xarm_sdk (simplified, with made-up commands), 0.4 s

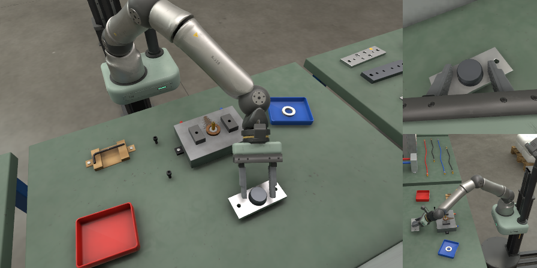R 798 180 900, 75 -31 -58, -38 -92 0, 56. Camera 990 -27 1443, -59 22 -77, 39 92 -4
arm.set_servo_cartesian([797.9, 180.5, 900.0, -179.6, -54.3, -22.9])
arm.set_gripper_position(436)

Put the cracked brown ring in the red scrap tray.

arm.set_servo_cartesian([797.9, 180.6, 911.8, -179.6, -54.3, -22.9])
